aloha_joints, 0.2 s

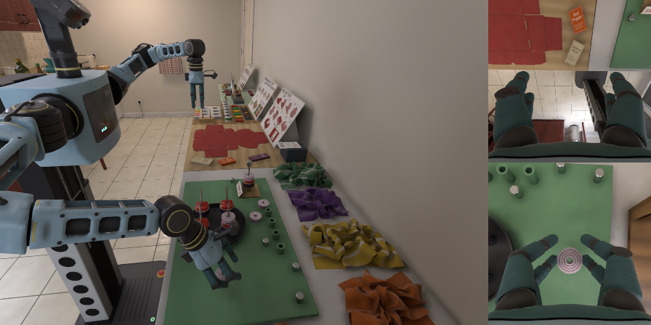R joints 84 89 -106 112 -114 42 -60, 481 -413 938, 50 3 -87, 5 -100 0, 31, tips 19 -24 131, 19 24 131, -19 26 131, -19 -26 132. L joints 143 68 -124 114 113 -98 131, 402 303 1170, 0 0 -100, 0 -100 0, 112, tips 19 66 131, 19 -66 131, -19 -66 131, -19 66 131. Torso joints 762. Base. Camera 455 -787 1444, 13 87 -48, 99 -14 2
[2.497, 1.192, -2.167, 1.984, 1.967, -1.706, 2.291, 1.00, 0.019, 0.066, 0.131, 0.019, -0.066, 0.131, -0.019, -0.066, 0.131, -0.019, 0.066, 0.131, 1.460, 1.561, -1.844, 1.958, -1.991, 0.738, -1.045, 0.28, 0.019, -0.024, 0.131, 0.019, 0.024, 0.131, -0.019, 0.026, 0.131, -0.019, -0.026, 0.132, 0.762, 0.000, 0.000, 0.000]

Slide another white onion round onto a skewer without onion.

[2.496, 1.192, -2.168, 1.983, 1.967, -1.705, 2.290, 1.00, 0.019, 0.066, 0.131, 0.019, -0.066, 0.131, -0.019, -0.066, 0.131, -0.019, 0.066, 0.131, 1.508, 1.611, -1.770, 2.106, -1.897, 0.849, -1.180, 0.28, 0.019, -0.024, 0.131, 0.019, 0.024, 0.131, -0.019, 0.020, 0.130, -0.019, -0.022, 0.131, 0.762, 0.000, 0.000, 0.000]
